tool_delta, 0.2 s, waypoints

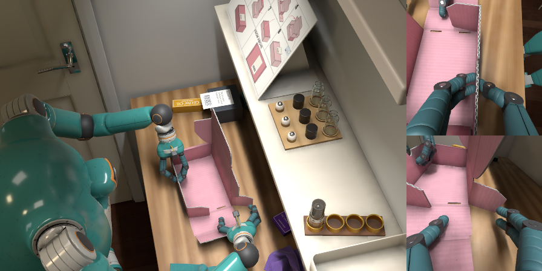R 16 1568 897, -8 52 85, 96 -19 20, 86, tips 0 -55 145, 12 48 147, -12 48 146. L -182 1553 1041, 16 87 -48, -96 1 -29, 0, tips 0 11 144, 12 -3 146, -12 -3 144. Base. Camera 1595, -5 79 62, 100 6 0

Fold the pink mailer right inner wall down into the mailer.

R497506504503502497503t500501500i500504500m500503500 L499500502500500500500t500479489i500517491m500515493 B500500500
